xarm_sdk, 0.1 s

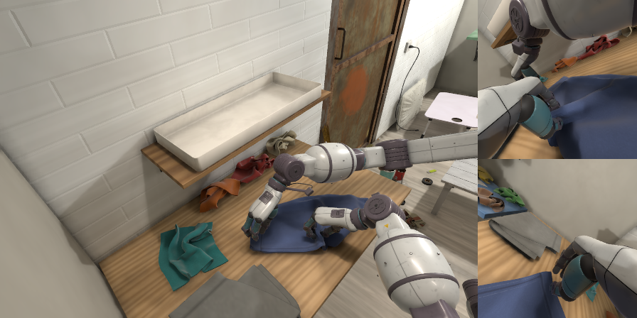R 959 -18 70, 21 15 -97, 57 79 24, 19, tips 21 38 153, 30 78 155, 6 77 154. L 753 -59 43, 24 -4 -97, -96 15 -24, 2, tips 22 -50 151, 30 -73 154, 6 -73 153. Base. Camera 825 540 844, 23 -76 -61, -97 -20 -11
right.set_servo_cartesian([958.6, -18.3, 70.2, 166.0, 4.5, 143.2])
right.set_gripper_position(135)
right.move_thumb(21.0, 38.2, 153.3)
right.move_index(29.7, 77.5, 154.5)
right.move_middle(5.6, 77.5, 154.4)
left.set_servo_cartesian([753.1, -58.9, 42.7, -165.8, -0.2, -98.9])
left.set_gripper_position(16)
left.move_thumb(21.6, -50.2, 150.7)
left.move_index(30.4, -72.9, 153.6)
left.move_middle(6.0, -72.7, 153.3)
base.move(0.0, 0.0, 0.0)

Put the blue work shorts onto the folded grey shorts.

right.set_servo_cartesian([944.3, -34.2, 81.1, 163.7, 5.1, 138.5])
right.set_gripper_position(160)
right.move_thumb(21.0, 35.6, 153.3)
right.move_index(29.7, 80.3, 154.5)
right.move_middle(5.6, 80.3, 154.4)
left.set_servo_cartesian([753.2, -58.7, 42.6, -166.0, -0.2, -99.0])
left.set_gripper_position(0)
left.move_thumb(25.7, -75.0, 139.7)
left.move_index(29.3, -53.9, 145.6)
left.move_middle(6.5, -63.5, 149.2)
base.move(0.0, 0.1, 0.0)
